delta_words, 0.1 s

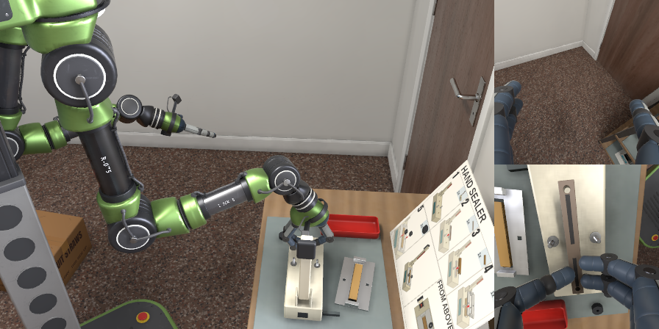R 116 917 876, -3 100 0, -99 -3 13, 5, tips 0 -10 129, 12 11 131, -12 11 131. L -197 853 1350, 52 57 63, 77 0 -63, 126, tips 0 75 145, 12 -74 147, -12 -74 147. Base. Camera 1010, -2 60 80, 100 3 0

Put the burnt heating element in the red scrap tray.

R right 2 up 4 away 2 cw 2 close 4t500508495i500493496m500493496 L right 0 tipaway 0i500500500 B500500500
